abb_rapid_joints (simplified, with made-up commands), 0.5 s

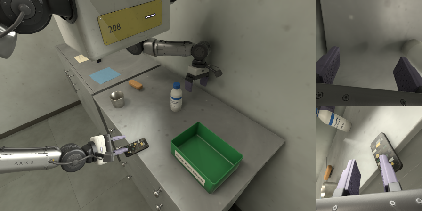R joints -11 61 -67 116 -20 14 -107, 116 -155 56, 15 91 -39, 64 -39 -67, 36. L joints -44 -7 24 139 23 -95 152, 116 298 80, 8 -16 -98, -15 -98 15, 94. Torso joints 528. Base. Camera 497 -292 591, -55 48 -68, 69 72 -5
T_ROB_R: MoveAbsJ [-11.4,61.5,-67.2,116.5,-20.1,13.8,-106.8], v10, fine, tool0;
T_ROB_R: g_MoveTo 36.1;
T_ROB_L: MoveAbsJ [-44.2,-7.0,24.4,139.0,22.5,-94.6,151.6], v10, fine, tool0;
T_ROB_L: g_MoveTo 94.0;
Set_torso [528.4];
Set_base [0.0,0.0,0.0];

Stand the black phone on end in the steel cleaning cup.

T_ROB_R: MoveAbsJ [-23.6,56.3,-54.7,105.7,-3.8,31.8,-109.5], v100, fine, tool0;
T_ROB_L: MoveAbsJ [-44.2,-7.0,24.4,139.2,22.5,-94.8,151.7], v10, fine, tool0;
Set_torso [527.3];
